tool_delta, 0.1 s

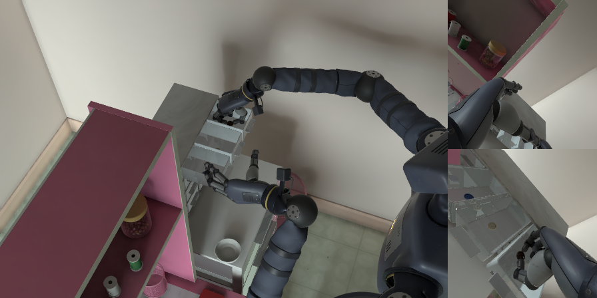R -9 1410 1121, 0 100 0, -100 0 4, 8, tips 18 30 107, 18 62 108, 6 45 64, -10 42 57, -22 41 52. L -3 1105 764, -23 21 95, 96 -11 26, 96, tips 15 12 123, 21 -106 124, 4 -106 125, -13 -107 122, -28 -104 102. Camera 1663, -2 81 59, 100 2 0

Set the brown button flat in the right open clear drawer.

R499503515500500500492t500503498i500496498m500500500r500500500l500500500 L500500500
